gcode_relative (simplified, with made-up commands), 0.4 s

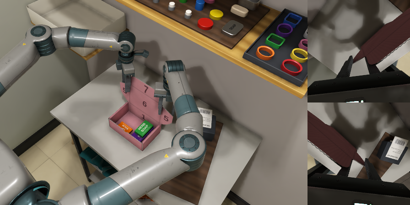R 708 -176 181, -4 -1 -100, 58 -82 -2, 48. L 707 69 180, -4 0 -100, -57 -82 2, 47. Base. Camera 88 -530 1142, 51 35 -78, 62 -78 6

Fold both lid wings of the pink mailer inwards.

T1 G91 G1 X-18.5 Y2.5 Z1.1 A-0.2 B0.1 C-12.5 S22.0
T2 G91 G1 X-18.7 Y-2.8 Z1.2 A0.2 B-0.1 C12.5 S22.2
